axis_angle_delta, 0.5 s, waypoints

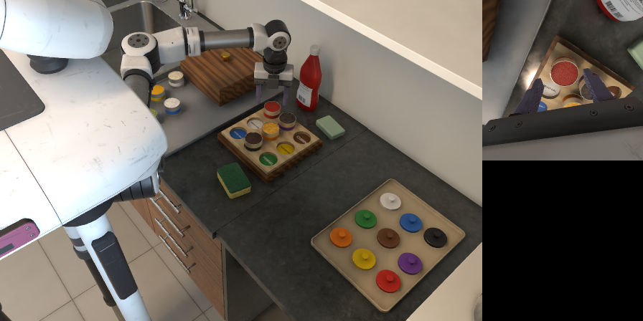R 775 149 90, 0 0 -100, 71 -71 0, 68. Base. Camera 52 -574 951, 43 51 -75, 77 -63 1

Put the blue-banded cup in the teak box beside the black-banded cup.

position: -6.6 7.0 2.4; rotation: -0.76 -0.34 -0.56 0.1
